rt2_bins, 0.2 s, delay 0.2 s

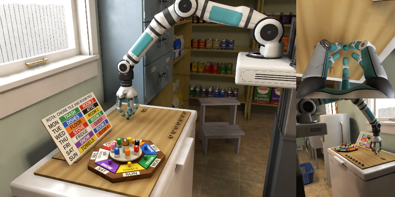R 694 49 51, 0 0 -100, 76 -65 0, 36, tips 0 -26 146, 25 -8 146, 15 21 147, -15 21 147, -25 -8 147. Base. Camera 162 1226 568, 31 -89 -32, -94 -33 -1

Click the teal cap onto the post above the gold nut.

0 126 128 119 128 128 128 212 128 129 128 126 128 128 127 127 128 129 127 128 129 128 128 128 128 128
